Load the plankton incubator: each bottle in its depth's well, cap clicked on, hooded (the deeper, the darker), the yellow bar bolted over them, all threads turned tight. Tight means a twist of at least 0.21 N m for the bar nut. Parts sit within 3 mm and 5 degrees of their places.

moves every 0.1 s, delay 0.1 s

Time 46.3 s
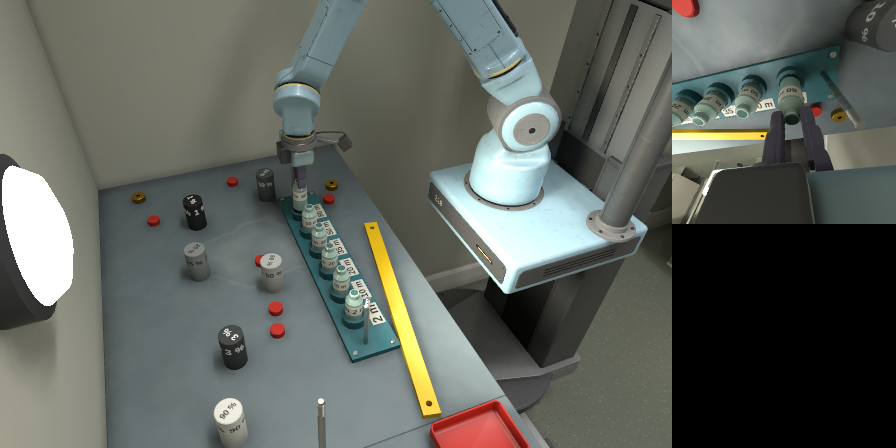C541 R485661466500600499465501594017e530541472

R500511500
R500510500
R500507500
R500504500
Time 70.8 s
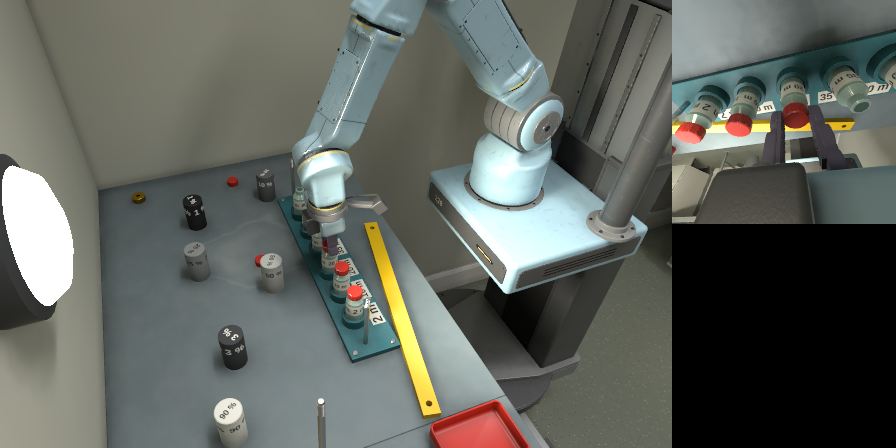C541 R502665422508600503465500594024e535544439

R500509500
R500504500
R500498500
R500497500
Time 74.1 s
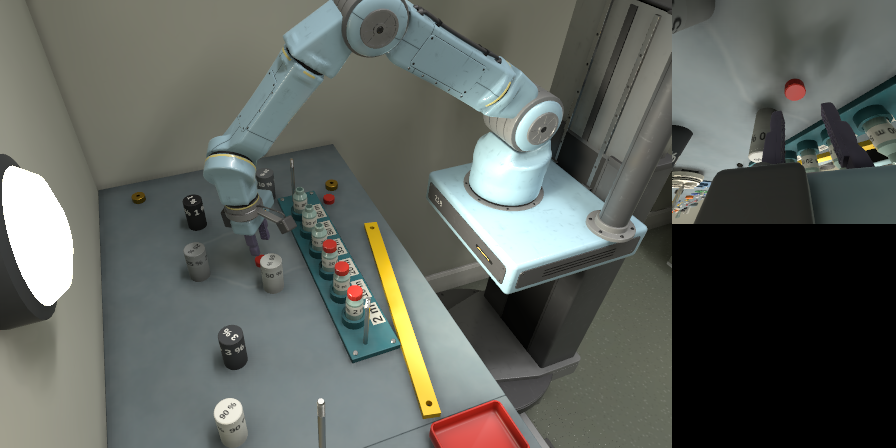C541 R465676430512599497529500596038e514565442

R500505500
hold
R501499500500501500500
R500500500
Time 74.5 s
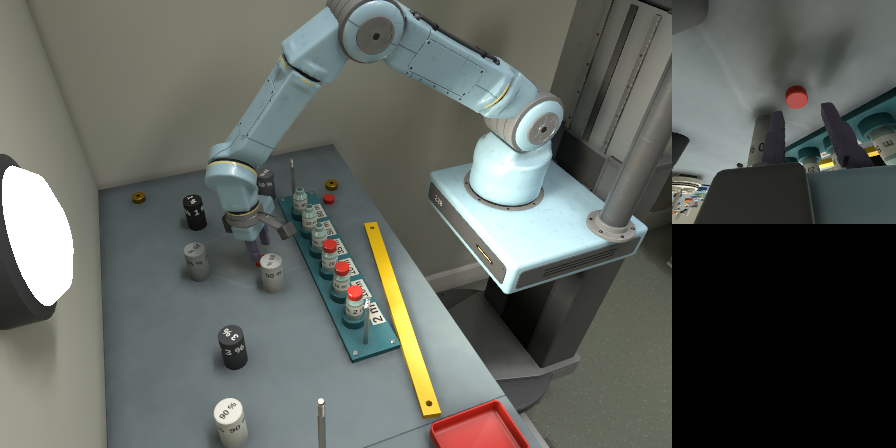C541 R465677430512599496530500596038e513565442

R500500500500500500500
R500501500
R500505500
R499510500
R499513500
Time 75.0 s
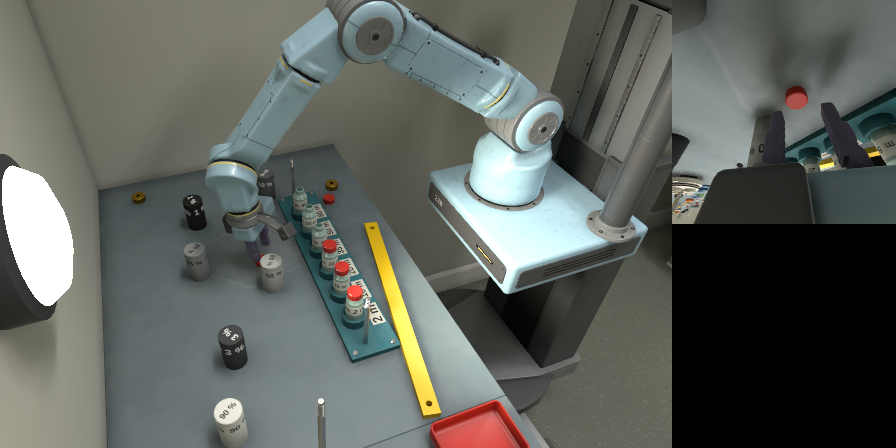C541 R465679430512599496530500596038e513567441

R500513500
R501510501
R500507502
R500504502
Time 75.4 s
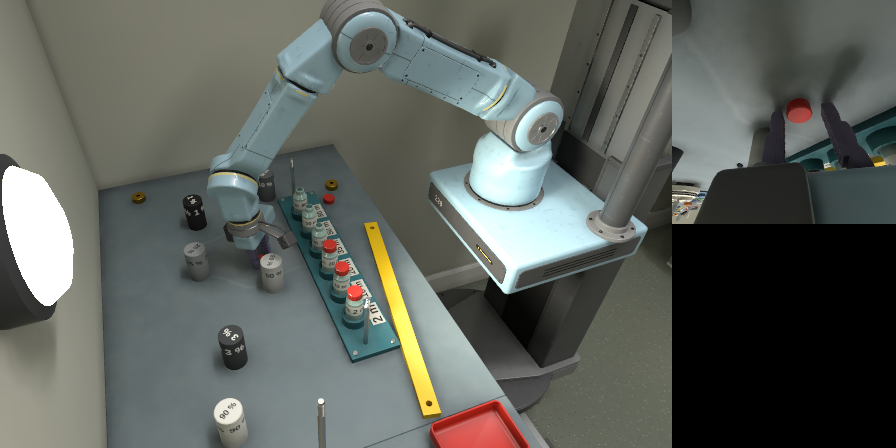C541 R465683430512599496530500596038e511570441

hold
hold
R501500500500500500480
hold
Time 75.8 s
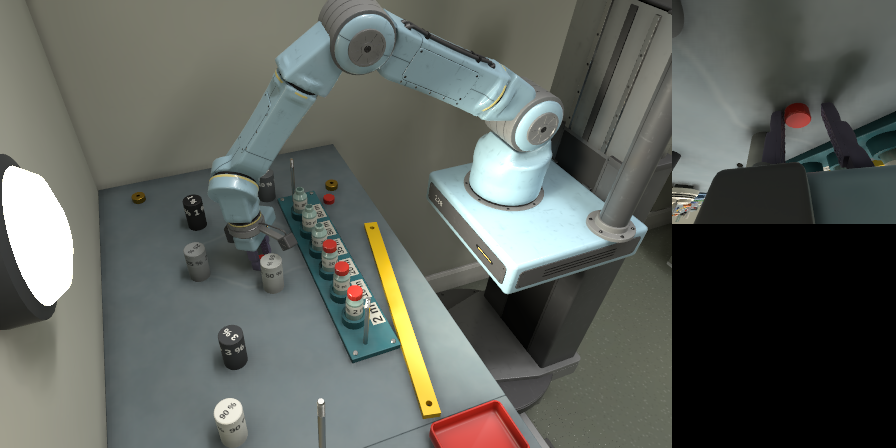C541 R465684431512599496530500596036e511570441

hold
hold
hold
hold
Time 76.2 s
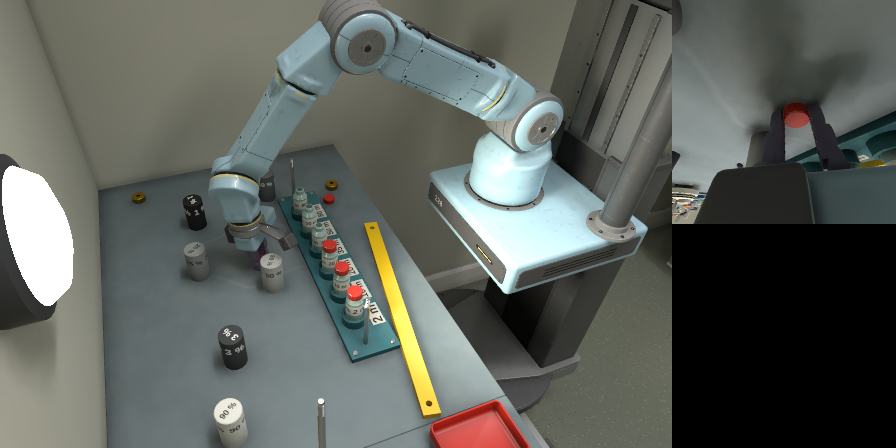C541 R466684430512599496530500596025e511570441

R500497500
R501484500500499500490
R503469501500498500500
R512458503500493500500
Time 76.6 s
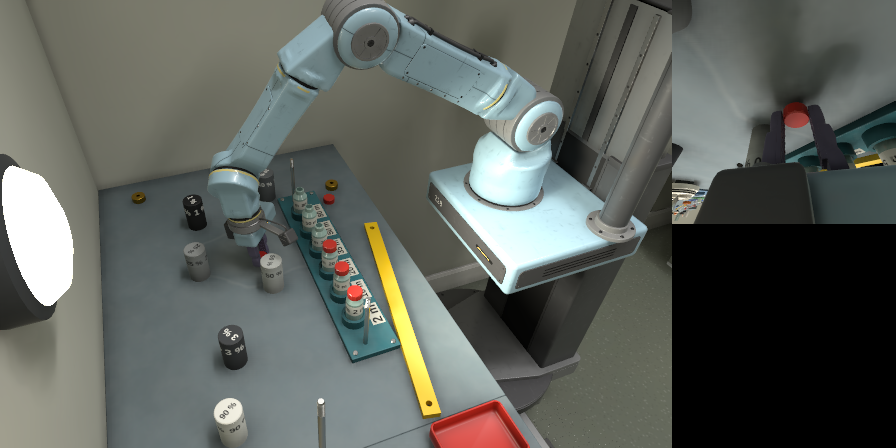C541 R466677431512599496528500596025e514565442

R523456504500487500500
R535461506500479500500
R544472508500474499500
R549481509501471499500
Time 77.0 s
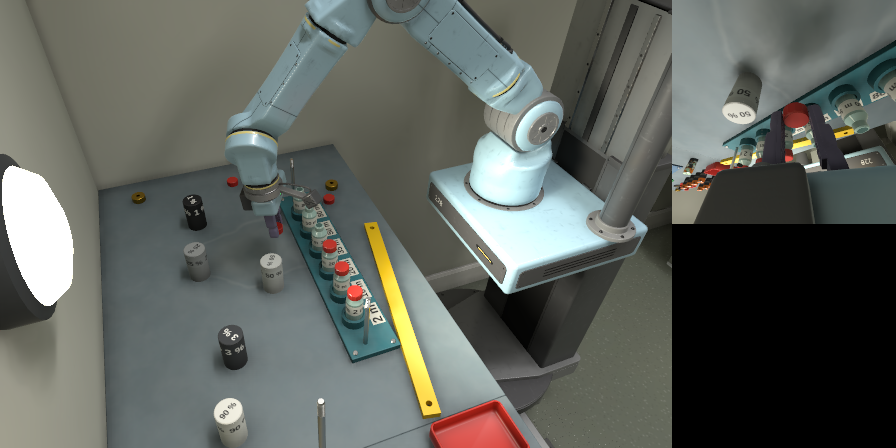C541 R480661433513599500500500600025e526549446

R550487509501470500500
R538498506500477500500
R523507504500486499500
R510507501500493499500
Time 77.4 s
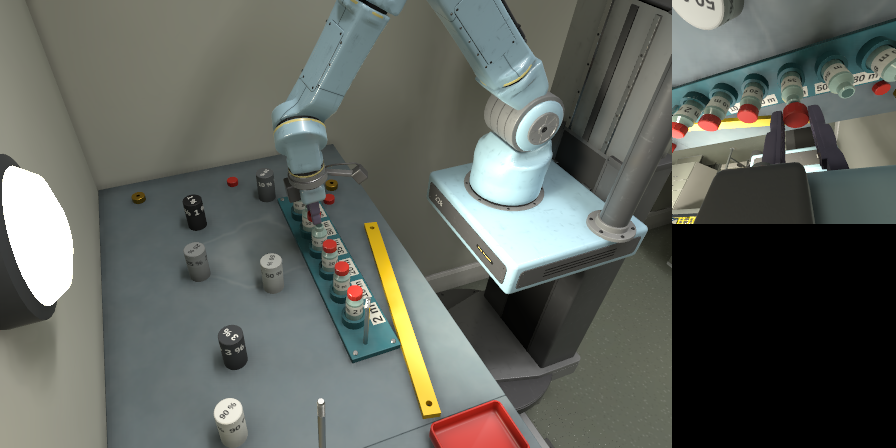C541 R496659436512599504467500594025e534541449

R503502500
hold
hold
R499503500
R499507500499500501500
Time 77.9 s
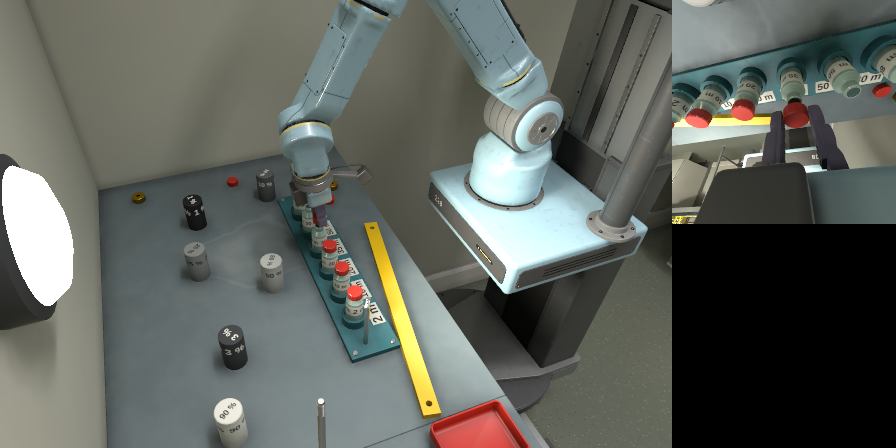C541 R497660436512599504465500594025e534541449

R500508500
R501508501
R500508500
R499509500
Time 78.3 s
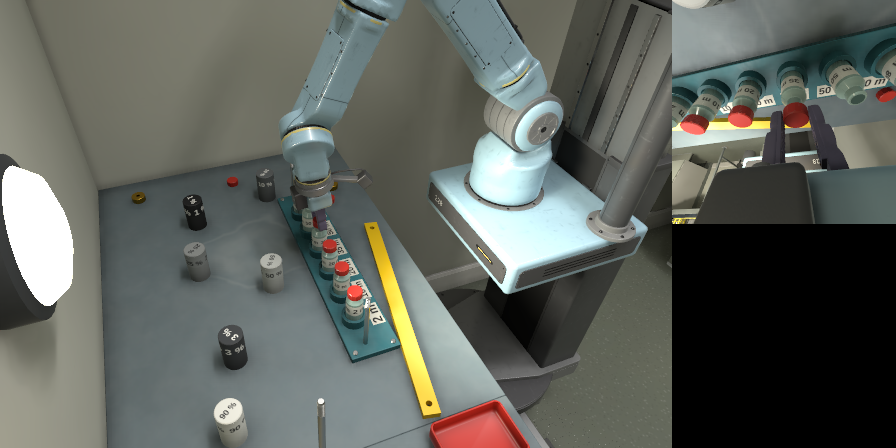C541 R497663436512599504465501594025e532543449

R499509500
R500510500
R500510500
R500509500
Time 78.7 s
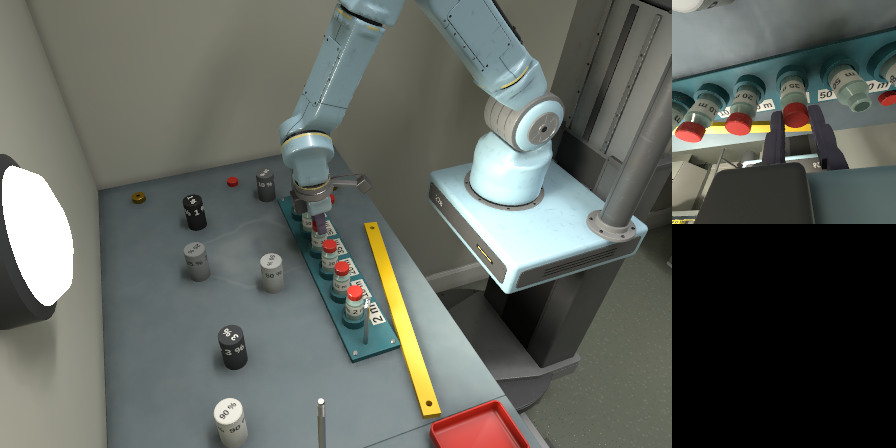C541 R497665436511599504465500594025e531544448

R500503500
R500498500
R501497500
R501497500
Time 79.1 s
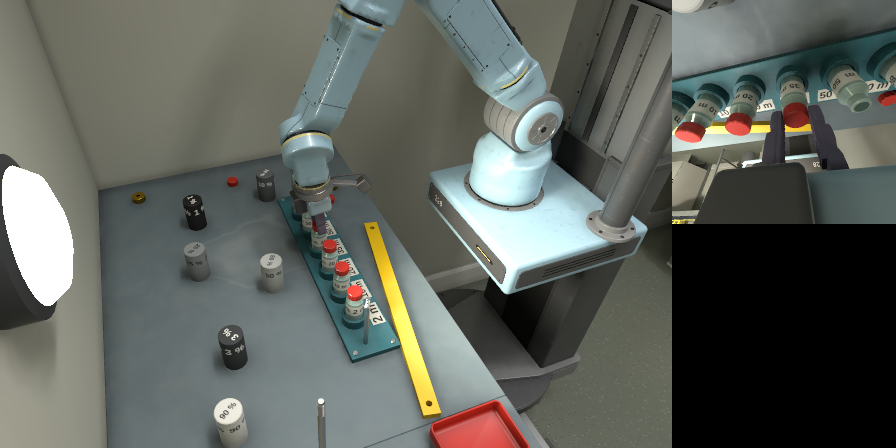C541 R497664436512599504465501594025e531543448

hold
hold
R500502500
R500504500
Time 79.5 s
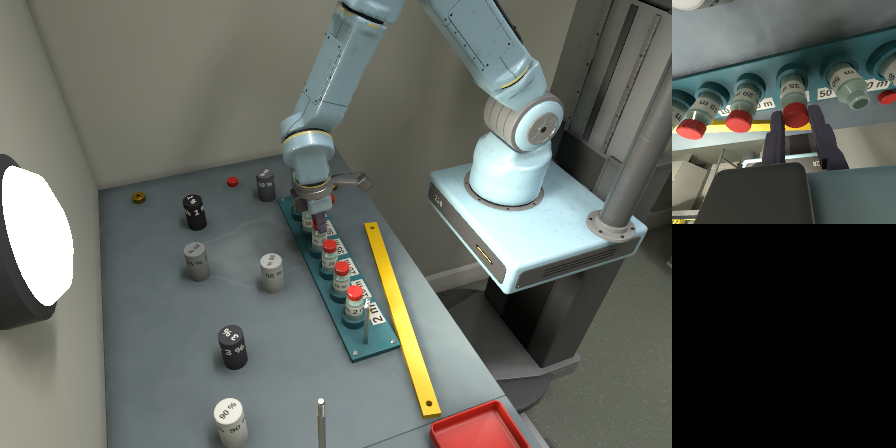C541 R497664436511599504465501594025e531543448

hold
R500501500
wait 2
R500501500500500500513
hold
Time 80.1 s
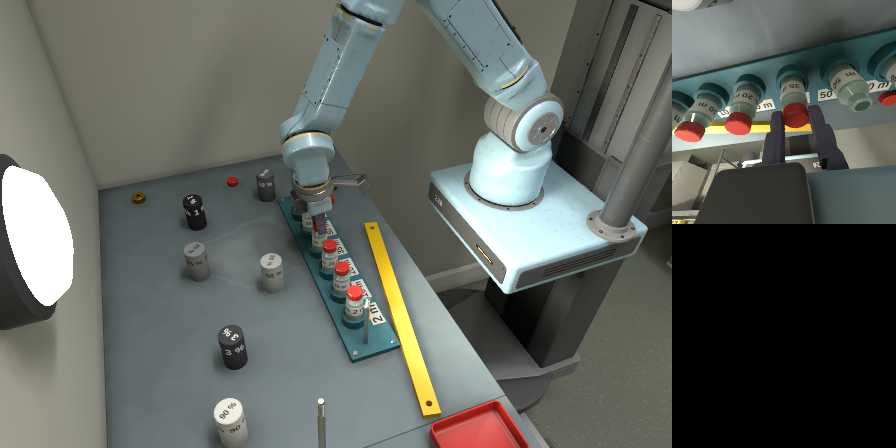C541 R497665436511599504465500594025e531544448

hold
hold
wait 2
R500499499
R500497498
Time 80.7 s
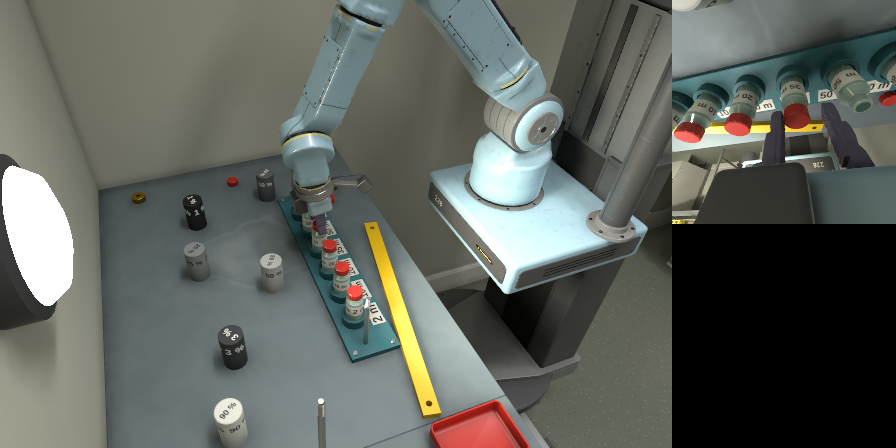C541 R497665436512599504465501594038e531544448

R501491502
R502482510
R503482524500498501500
R504489540499496502500
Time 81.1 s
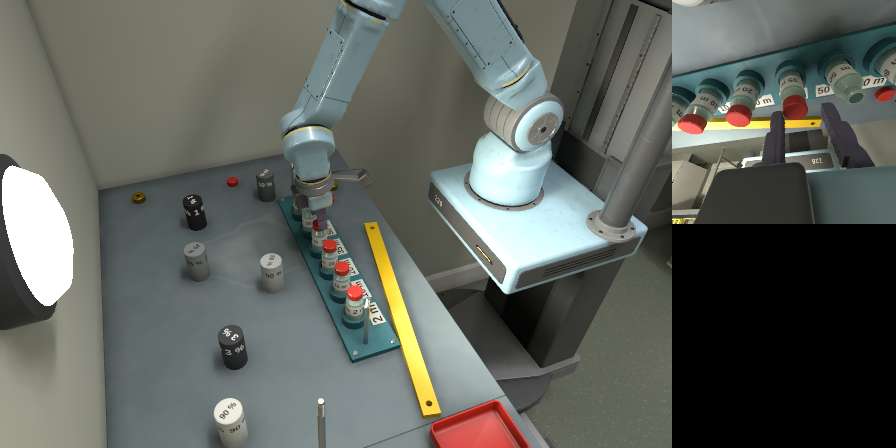C541 R497660439511599504465500593038e535539452

R505498551499496502500
R506503553499496502500
R506508551500496503500
R506513552500496503500
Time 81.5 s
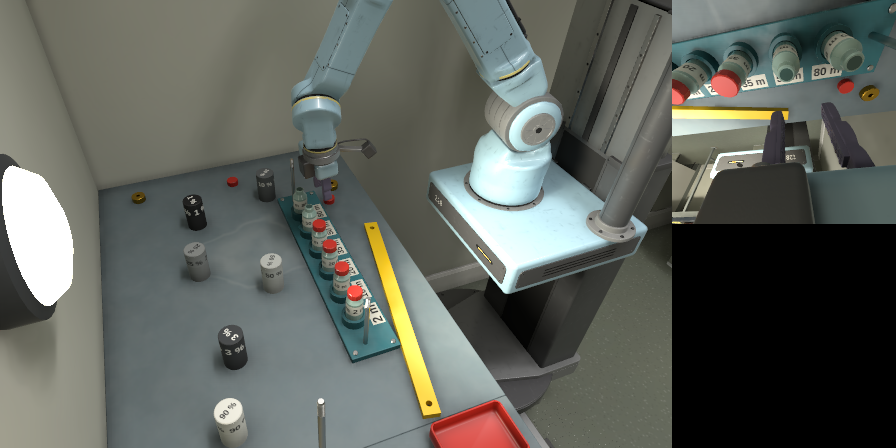C541 R500659460508600503459501591038e536537465

R505521547499496502500
R504530539499497502500
R503534527500498501500
R501531513
